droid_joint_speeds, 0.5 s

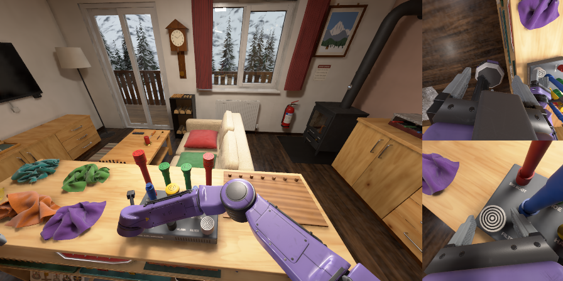R joints 87 -12 72 69 38 66 56, 542 201 99, 55 24 -80, 40 -92 0, 77. L joints 166 94 41 110 -13 -160 137, 381 464 330, 0 0 -100, 72 -69 0, 94. Torso joints 774. Base. Camera 137 -22 711, 81 -22 -54, -26 -97 0

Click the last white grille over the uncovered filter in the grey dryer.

[0.35, 0.22, 0.13, 0.58, 0.06, 0.32, 0.09, 0.18, 0.00, 0.00, 0.00, 0.00, -0.01, 0.01, -0.01, 0.00, 0.000, 0.000, 0.000, 0.000]
